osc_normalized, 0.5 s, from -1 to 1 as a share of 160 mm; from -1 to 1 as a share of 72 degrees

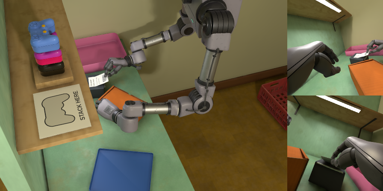R 474 -137 107, 72 40 -57, 63 -2 77, 0, tips 15 41 124, 21 52 125, 5 43 68, -11 40 61, -27 38 55. L 504 162 179, 15 -65 -75, -68 48 -55, 16, tips 15 -31 124, 22 -62 125, 5 -63 125, -12 -63 122, -32 -64 110. Base. Camera 524 1257 1382, -13 -68 -72, -98 18 1

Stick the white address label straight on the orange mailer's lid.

[-0.065, 0.014, 0.187, 0.009, -0.003, 0.001, 1.00, -0.003, -0.008, 0.000, -0.001, 0.010, 0.000, 0.000, 0.000, 0.000, -0.001, 0.008, -0.005, 0.000, 0.000, 0.000, 0.000, 0.000, 0.000, 0.000, 0.000, 0.000, 0.67, 0.000, 0.000, 0.000, 0.000, 0.000, 0.000, 0.000, 0.000, 0.000, 0.000, 0.000, 0.000, 0.000, 0.000, 0.000, 0.000, 0.000, 0.000]
